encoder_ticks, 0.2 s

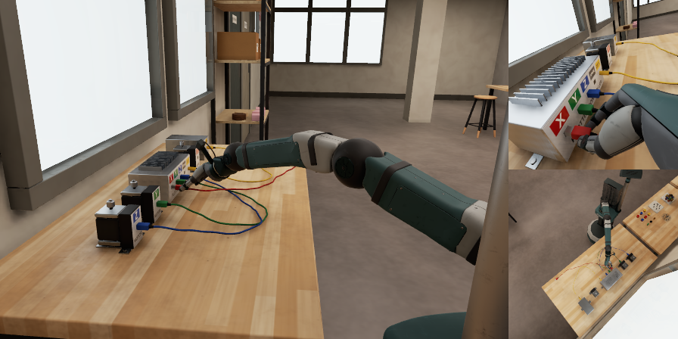R joints -37 63 42 18 69, 731 553 46, 10 78 -61, 98 -20 -9, 4, tips 16 33 125, 16 60 126, 7 45 63. Torso joints 476. Base. Camera -397 480 439, 95 -11 -29, -11 -99 1
1626,2765,2529,2249,2835,4,16,33,125,16,60,126,7,45,63,476,0,0,2048

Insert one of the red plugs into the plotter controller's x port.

1624,2746,2599,2152,2905,0,17,48,119,18,44,120,7,45,63,476,0,0,2048
